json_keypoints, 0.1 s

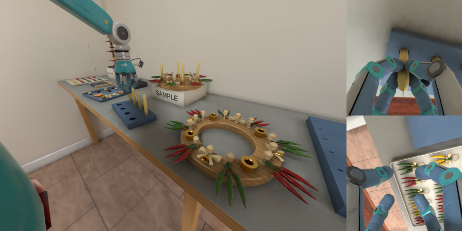R 358 -321 245, -1 0 -100, 47 -88 -1, 40, tips 0 -27 123, 26 0 123, 0 27 123, -27 0 123. L 432 544 81, -1 0 -100, 72 -69 0, 11, tips 0 11 124, 11 0 125, 0 -13 124, -11 0 125. Base. Head 38 29. Camera 148 56 234, 69 55 -48, 62 -78 0
{"right": {"points": [358.8, -321.6, 364.7, 343.6, -294.8, 244.9, 371.8, -347.7, 244.5], "thumb": [0.0, -26.6, 122.8], "index": [26.4, 0.0, 123.2], "middle": [0.0, 26.8, 123.0], "ring": [-26.8, 0.0, 122.8]}, "left": {"points": [432.8, 544.5, 200.6, 443.1, 533.9, 80.6, 421.1, 555.0, 80.7], "thumb": [0.0, 10.6, 123.7], "index": [11.1, 0.0, 124.7], "middle": [0.0, -13.3, 123.9], "ring": [-11.4, 0.0, 124.7]}, "base": [0.0, 0.0, 0.000], "head": [0.672, 0.498]}

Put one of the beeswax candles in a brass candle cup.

{"right": {"points": [359.1, -321.6, 364.6, 343.9, -294.6, 244.8, 372.0, -347.6, 244.4], "thumb": [0.0, -26.7, 122.8], "index": [26.5, 0.0, 123.1], "middle": [0.0, 26.9, 123.0], "ring": [-26.9, 0.0, 122.7]}, "left": {"points": [433.0, 545.4, 204.3, 439.4, 538.4, 84.2, 425.0, 552.2, 84.3], "thumb": [0.0, 0.6, 117.7], "index": [-2.9, 0.0, 114.7], "middle": [0.0, 1.7, 114.9], "ring": [2.6, 0.0, 114.7]}}
